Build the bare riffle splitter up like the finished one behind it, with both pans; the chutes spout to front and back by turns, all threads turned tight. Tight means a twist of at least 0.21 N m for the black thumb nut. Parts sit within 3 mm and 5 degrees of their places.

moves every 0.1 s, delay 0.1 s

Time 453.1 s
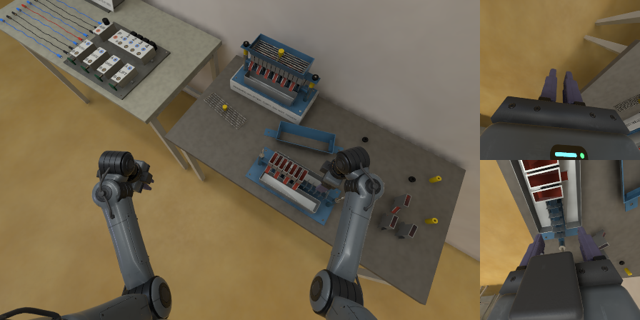C569 R580696304500600501555500583068e554648221 L416693302500600500517500599017e443651218

R546497478
R547499478499501500500
R546503479
R545508479
R544512479
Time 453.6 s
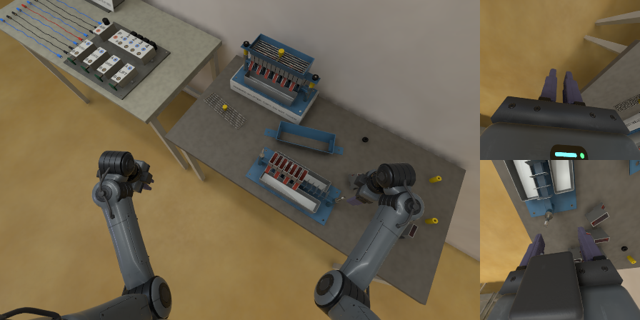C569 R608696291499600500556500583068e560648220 L416693302500600500517500599017e443651218

R544514479
R545514480
R545514479
R544514479
R544515479
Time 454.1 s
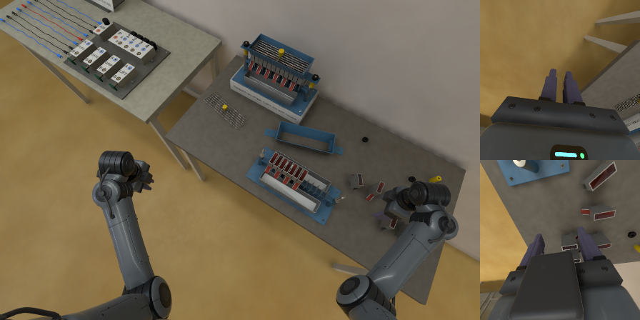C569 R633704279499600500556501583068e575646217 L416693302500600500517500599017e443651218

R541517480
R535520483
R525522489
R513521495
R504516498
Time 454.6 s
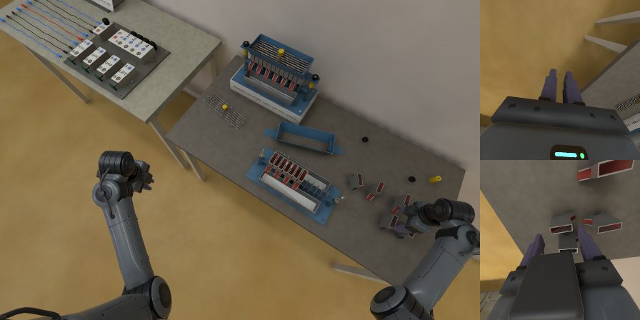C569 R651715270499600500556501583068e590642213 L416693302500600500517500599017e443651218

hold
hold
hold
R500500500
R500506500
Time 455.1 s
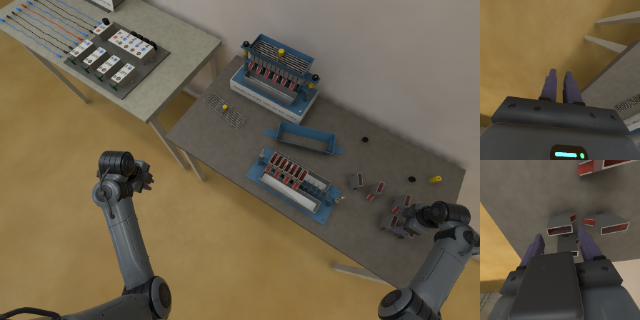C569 R651718270500600500556500583068e591641212 L416693302500600500517500599017e443651218

R500516500
R500522500
R501522500
R501517500
hold
